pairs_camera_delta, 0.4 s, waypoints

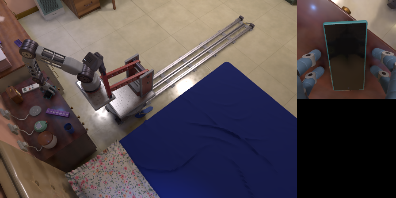R -955 -72 2060, -2 47 88, 97 24 -11, 92, tips 18 -54 147, 18 54 146, -18 54 146, -18 -53 146. Base. Camera 1819, 2 -47 -88

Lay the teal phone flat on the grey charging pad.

position x=+0 y=+1 z=+1 rotation rx=+0.1 ry=+0.1 rz=-0.1 grip=-17 thumb thumb_x=+0 thumb_y=+6 thumb_z=+0 index index_x=+0 index_y=-11 index_z=+0 middle middle_x=+0 middle_y=-11 middle_z=+0 ring ring_x=+0 ring_y=+9 ring_z=+0
